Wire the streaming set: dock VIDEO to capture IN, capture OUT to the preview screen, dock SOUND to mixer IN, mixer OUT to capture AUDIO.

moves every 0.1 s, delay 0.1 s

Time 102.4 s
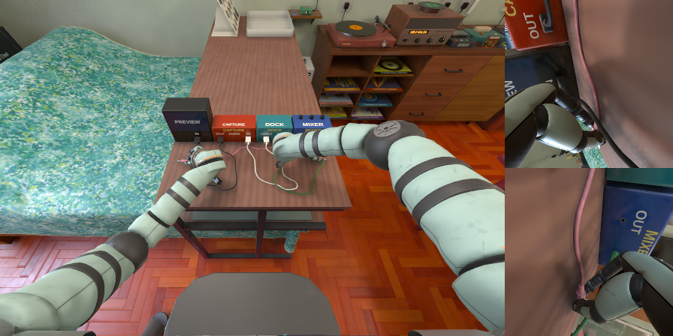C554 R563640363575563479527500596000t513530604i513549606m505537556e565565308 L441641360423563507491500400000t512470605i513452607m505463555e430613273 E500549

R485498502 L501483494t501489497i502511497
R480496503 L502477485500502500500t501492498i501509498m500500501
R480493504500499500500t501507498i501491497m500501498 L504474475500504500500
R487486501500496500500t501505499i501494499m500500499e493490502 L505476464500506500500t501491497i501510497m500501502e491510477
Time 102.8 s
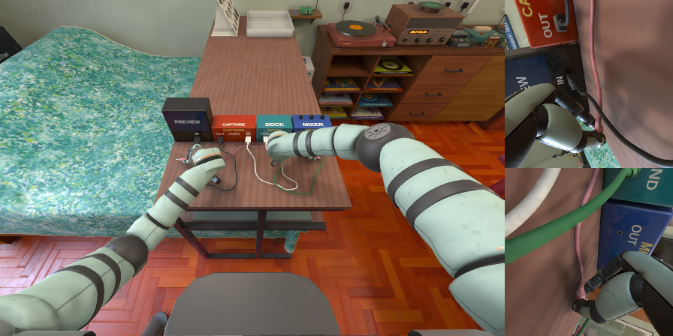C554 R558640364575563479527500596000t513530604i514549606m505537554e560566307 L441635357423563508489500401001t512471605i514452607m505462553e430615270 E500549

R496479498501492500500t501504499i501495499m500500501 L506479456500507501500t501489497e489511472
R500479496501486500500i501495499m500499502 L506484452500506501500t502487496i502510497e492512468
R501484494500480500500m500500503 L506489450500505501500m500499499e494512465
R501485494499477500500m500500502 L507491450500505501500t502485495i502511496e494510464
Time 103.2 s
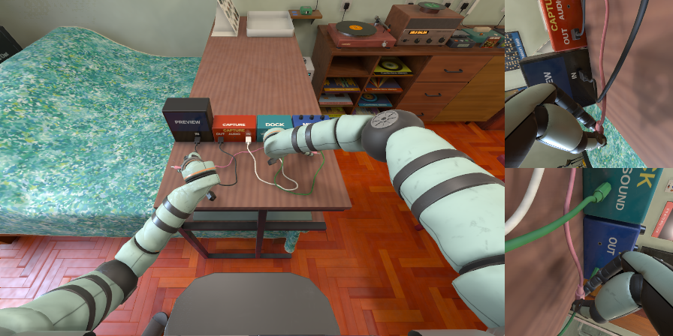C554 R555633365577563489515499599001t513529604i514549606m505537554e563558309 L444626339424564516479500402001t512472606i514454606m505463555e426620258 E500549

R501485495499476500500t500505498i500494498 L509492452500506500500m500499498e494508465
R499486495500476500500t500506498i500493498 L514491460500510500500
R499489495500477500500i500494498 L521490470500514501500
R498493496500477500500i501493498 L526489487500518501500
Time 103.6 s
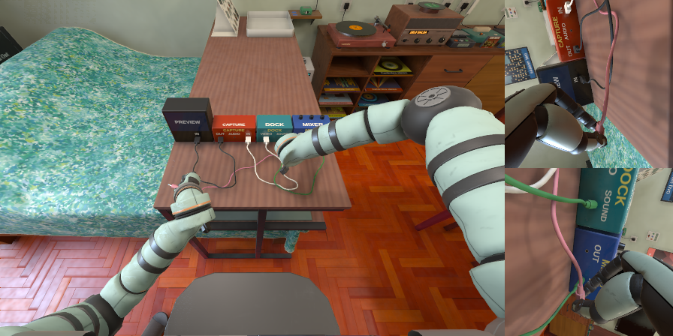C554 R554628364576563517479500598001t513529604i513549606m505537556e575548308 L448623320427563525468501405001t512473606i514455606m505462553e422623243 E500549

R498496497500477500500i501494498m500500499 L528489502499521500500
R499498499500477501500t500505499i501495499e519490494 L526491512499522500500e483490524
R500499499500477501500t500506498i501494498 L524492517500523500500
R499500498500477500500t500507498i501493498 L523493524500523500500
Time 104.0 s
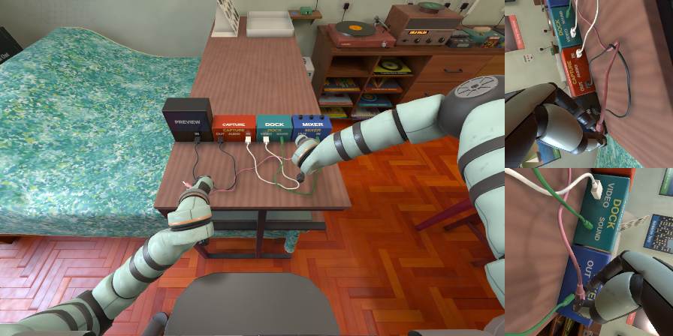C554 R553626364565563542446500584001t513529604i513549606m505537556e584543306 L460619320437563545442500419001t512473606i514455606m505462553e417621248 E500549

R498501498500476500500t500508498i501492497 L525493531500524499500
R498504501500476500500t500509498i501491497m500500499e515497493 L524495536500524499500
R498506503500476500500t501510497i502490496m500500498e512500494 L522497540500523500500
R498508505500476500500e513506494 L518499543500522500500
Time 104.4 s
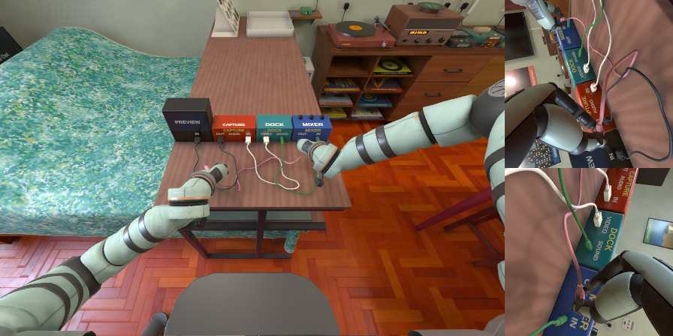C554 R552627365547563562420500560001t513530604i513549606m505537555e592541302 L471616334456563564417500444001t512473606i514455606m505462553e409612263 E500549

R498509507500476501500e513512494 L516500544500521499500
R498509507500477501500e515518492 L515502544499521499500
R498508507500478501500e518524489 L513502543500521499500
R499506504500480501500e519528487 L510503535500519499500
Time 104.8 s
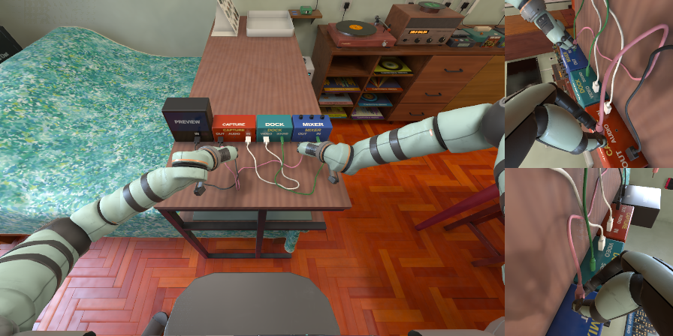C554 R550632368521563574404500528000t513530604i514549606m506537554e598545299 L479617353478563574404499472001t512473606i514455606m505462553e405598278 E500549

R501502502501484500500e519528485 L507503525500517499500
R502499501501489500500e514522488 L503500515500513499500
R502499499500492500500 L500499507500509500500
Rt500508497i501491497m500501499 L499499502t502485496i500507498
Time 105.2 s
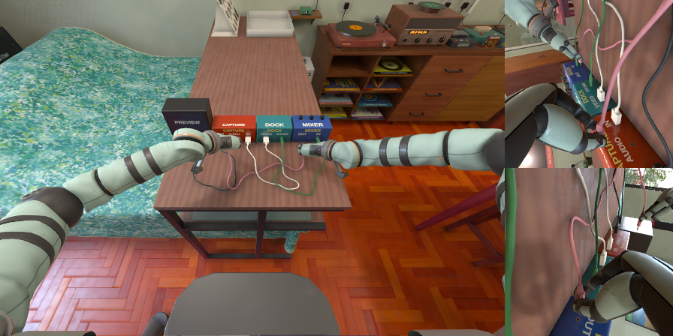C554 R549634370503563577400500504000t513530604i514549606m506537554e605555293 L483619364497563577400500496001t512473606i514455606m505462553e403586287 E500549

Rt500505498i501494498 Lt502488497i500505499
Rt500504499i500495499m500500501 L499499499500500499500t502489497m500501502
Rt500505499m500499503 Li501505498
Lm500501503
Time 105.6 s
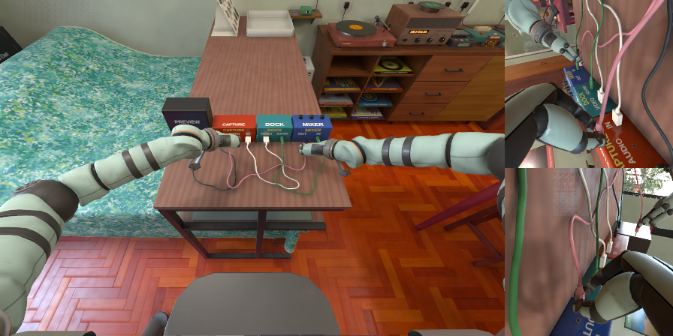C554 R550634369500564577400500501002t513530604i513549606m506538553e606556292 L483619365500563577400500500001t512472606i513454606m505462553e402584289 E500549

Lt502489497
hold
R498498498
hold
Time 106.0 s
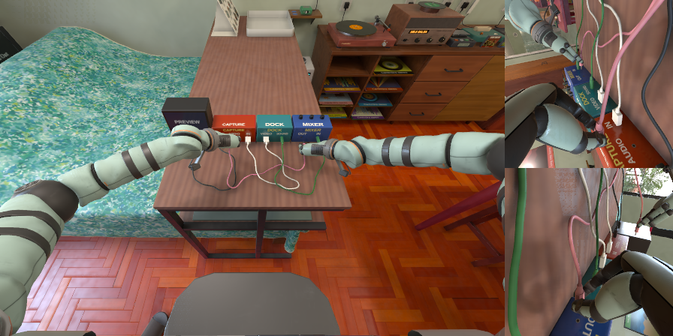C554 R550634369500564577400500500001t513530605i513549606m506537556e606556292 L483619365500563577400500500001t512472606i514454606m505463556e402584289 E500549

R498498498
hold
hold
hold
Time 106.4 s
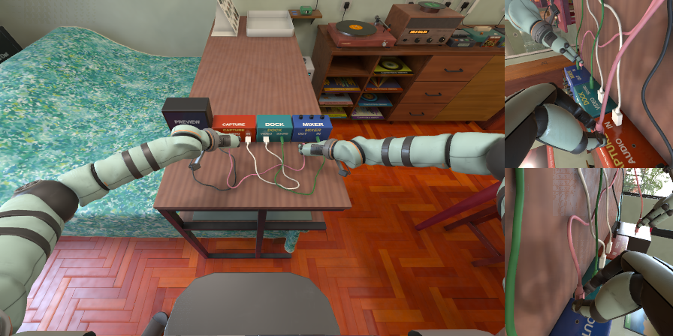C554 R549634369500564577400500500001t513530605i513549606m506537556e606557293 L483619365500563577400500500001t512472606i514454606m505463556e402584289 E500549

R499499504
R498500508499499500500
R498501509
R498499509
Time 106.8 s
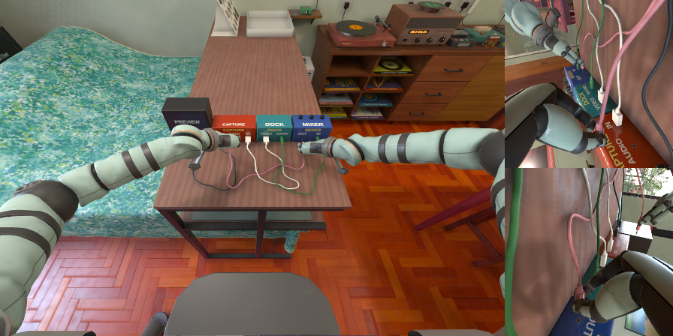C554 R549634372499564577400499499001t513530605i513549606m506537556e603556295 L483619365500563577400500500001t512472606i514454606m505463556e402584289 E500549

R499498507500500499500
R499498504
R500498502 Lt501489497m500500501
R500498502
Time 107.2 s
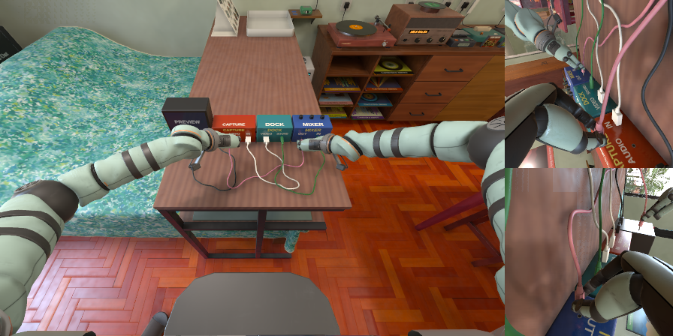C554 R549635375500564576400500499001t513530605i513549606m506537556e599554297 L483619365500563577400500500001t512472606i514454606m505463556e402584288 E500549

R500497504
R501497505
R500497503
R500497501500500500500i501494498m500500501
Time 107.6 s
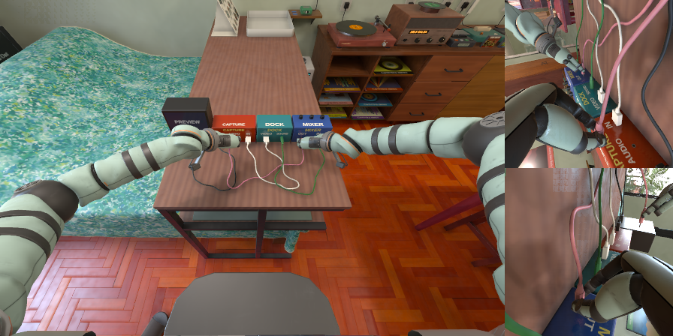C554 R549634377499565576400500499001t514530605i513549606m506537556e597553299 L483619365500563577400500500001t512472606i514454606m505463557e402584289 E500549

Rt499506498i501493498
Rt499508497m500500499
Rt500510496i502490496
R501499502500498500500t501516494i503484494
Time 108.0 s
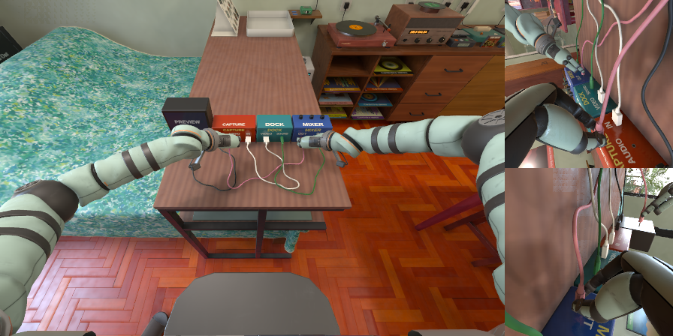C554 R549634378499565576400500499000t513530604i513549606m506537556e597553299 L483619365500563577400500500001t512472606i514454606m505463557e402584289 E500549

R502499504500495500500t501520492i504479491m500500498
R502499505500494500500t501518493i503482493
R502499507500494500500t501519492i503480491m500501498
R502499508500495500500
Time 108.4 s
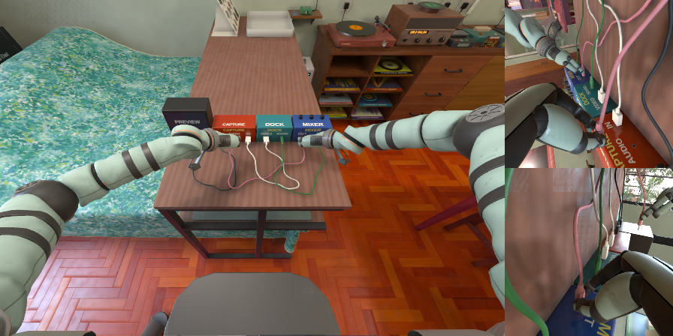C554 R550634380493565576400500491000t514532604i514549606m506537554e592552302 L483619366500563577400500500001t512472606i514454606m505463557e403584289 E500549

R502499508500495500500i503479491e481500508
R502499506e484499507
R501498505
hold
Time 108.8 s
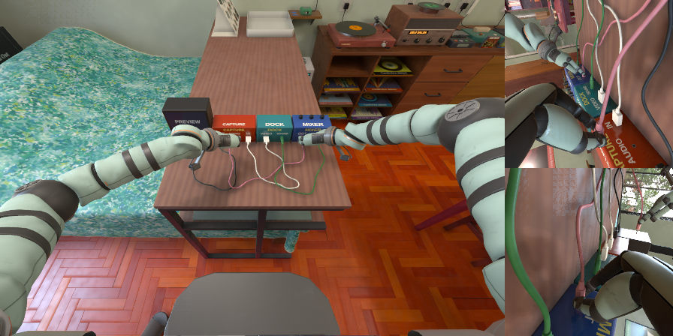C554 R550634381489565575401499486000t515533603i513550606m506538553e588551305 L484619366500563577400500500001t512472606i514454606m505463557e403584289 E500549

hold
R501499501501503500500
R500500498501506499500t498516493i504478490 L500499500
R499500496501507499500
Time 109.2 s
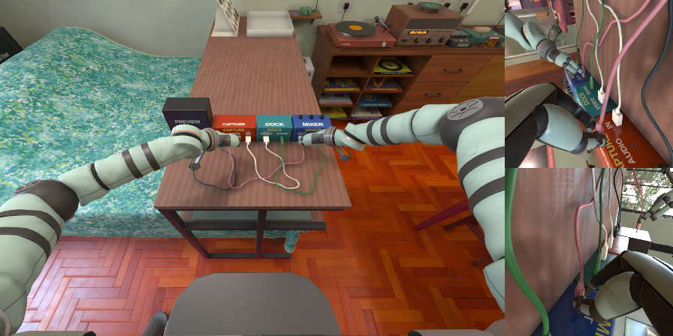C554 R550634381491565576401500488000t515533603i513550606m506538553e588551304 L483619366500563577400500500001t512472606i514454606m505463557e403584289 E500549

R499499495500506500500
hold
Rt500512496i502484494
Rt501514495i502482493
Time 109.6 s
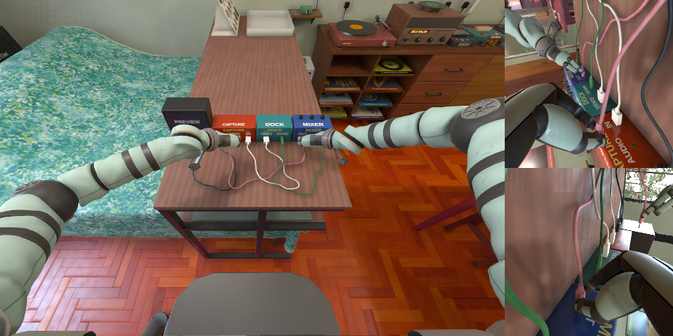C554 R550634379496565576400500495000t512532603i514549606m506538553e591550302 L483619365500563577400500500001t512472606i514454606m505463557e402584288 E500549

R500498497t502516494i503480492
Rt502513495i503484494
R500498499t501505498i501495498
R500498500t500499500i500501500
Rt500499500i500501500 L500501499
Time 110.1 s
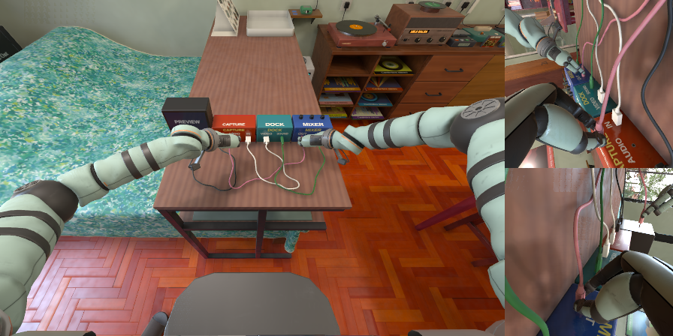C554 R550634379496565576400500495001t512531604i513550606m506538553e591550302 L483619365500563577400500500001t512472606i514454606m505463557e402584288 E500549

Rt500498500i500502500 L500505501
Rt500497500i500502500 L500508502
R500497499t500494500i500506499m500500501 L500509502
R500492496t501494500m500501503 L500512503
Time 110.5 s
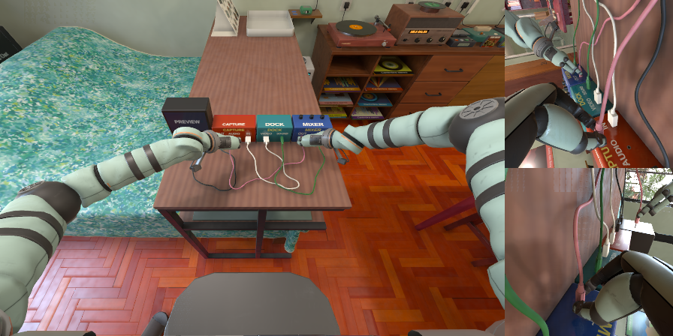C554 R550634380496565576400500495005t512528604i513553606m506538553e591550302 L483622366500563577400500500001t512472606i514453606m505463557e403585288 E500549

R500485493m500500504 L500513504
R499480490t501497501i500501500m500498507 L500514503
R499478487501501500500m500498506 L500513503
R499477482501503500500m500498504 L500511503
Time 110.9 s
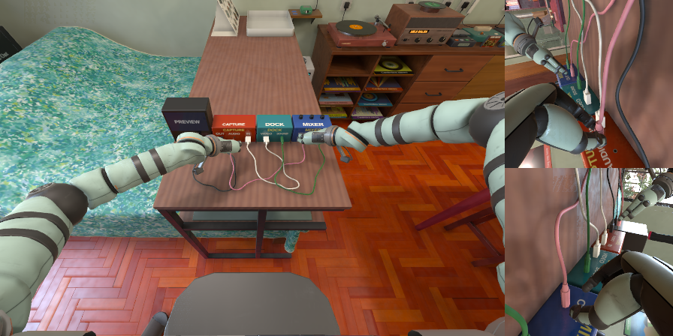C554 R550628377496564576400500495012t513523604i513557605m506537559e594545301 L483629368500563577400500500001t512472606i514453606m505463557e405587288 E500549

R498478478501503500500m500500502 L500509502
R498482479501502500500 L500507501
R498487484501502500500m500501501 L500505500
R498492490
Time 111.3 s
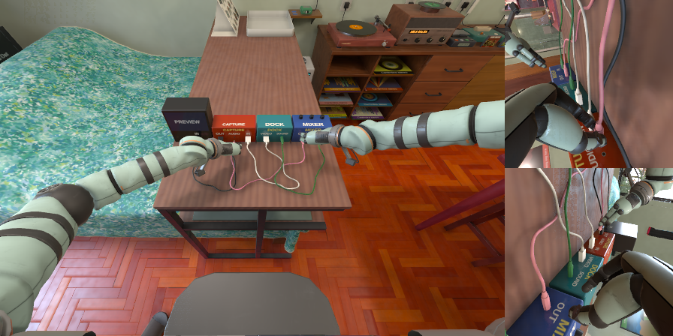C554 R549620369500563577400500500012t513522605i513557605m506536562e604541294 L483633370500563577400500500001t512472606i514453606m505463557e407588289 E500549

hold
L499499499
hold
hold
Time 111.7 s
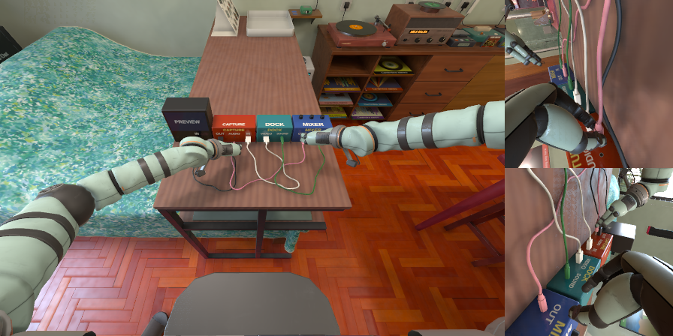C554 R549619368500563577400500500012t513522605i513557605m506537562e606540293 L483634370500563577400500500001t512472606i514453606m505463557e408588289 E500549

L500498499
L500498501
L500498505
L500498507
R499499499 L500499507
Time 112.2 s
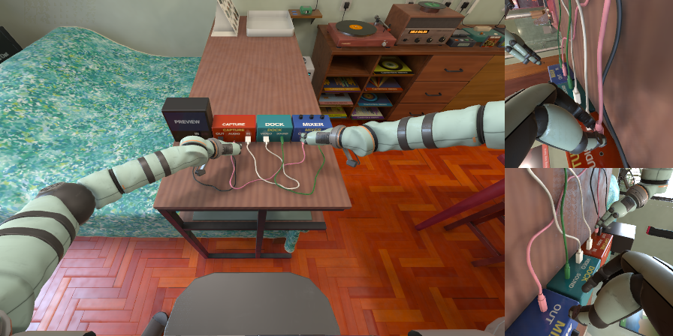C554 R549619368500563577400500500012t513522605i513557605m506537562e606540293 L483634371500563577400500500001t512472606i514453606m505463557e408588290 E500549

L500499506
L500498504
L500498503
L500498502
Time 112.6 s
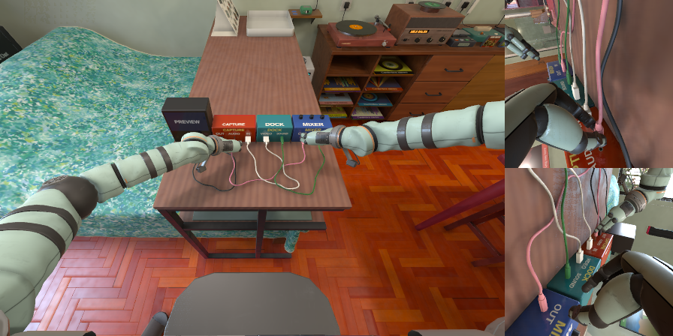C554 R549619368500563577400500500012t513522605i513557605m506537562e606540293 L483634374500563577400500500001t512472606i514453606m505463557e410585292 E500549

L500499503
L500499505
L500499504
L500498502
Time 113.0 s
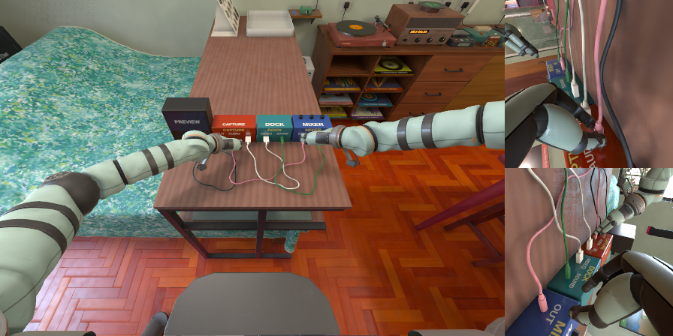C554 R549619368500563577400500500012t513522605i513557605m506537562e606540293 L484634376500563577400500500001t512472606i514453606m505463557e411584294 E500549

Lt500488497i501507498
Lt500489497i501506498
Lt500490497
L501499499500502500500t501485496i502510497m500500499
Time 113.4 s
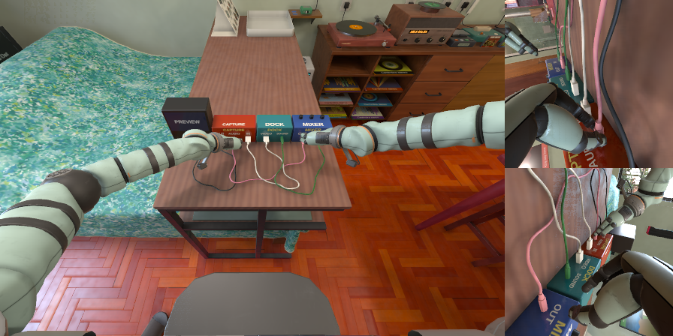C554 R549619368500563577400500500012t513522605i513557605m506537562e606540293 L484634377500563577400500500000t512472606i514453606m505463557e412583294 E500549

L500500502500504500500t501484495i502510496m500500498
L505501501499507499500e510462521
L504500501499507499500t500482493i501512495m500500498e520443529
L495498507501503501500t500478493i501511496m500500498e527442527
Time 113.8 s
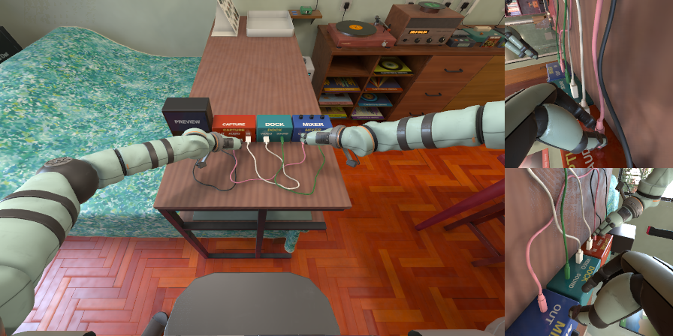C554 R549619368500563578400500500012t513522605i513557605m506537562e606540293 L485635378505564577400501506001t513474606i515456606m505463556e413576299 E500549

L493497510501503501500t500476492i502513495e529456520
L495496511501504501500t501476491i504519491m500499498e526471513
L497499509499506501500t501476491i503522490e524484509
L496499508499505500500t500475490i501523489e519491506
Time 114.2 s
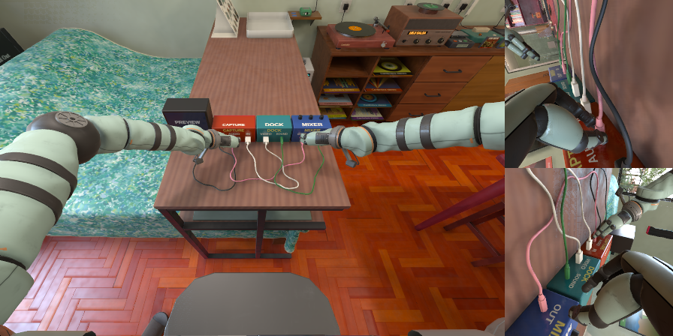C554 R549619369500563578400500500012t513522605i513557605m506537562e605541294 L483634381510563577401500512000t515471605i516454607m505463553e422558308 E500549

L497499508500502500500
Li504525488
L499501506
hold
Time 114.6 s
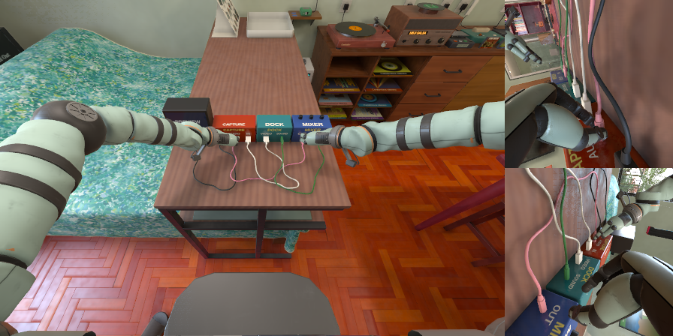C554 R549619369500563578400500500012t513522605i513557605m506537562e605540295 L483634382513563576401500517000t517468605i514451607m505462553e426555309 E500549

hold
L500502503501496500500
L501502500501494500500
L502502498500494500500
L502501497500495500500
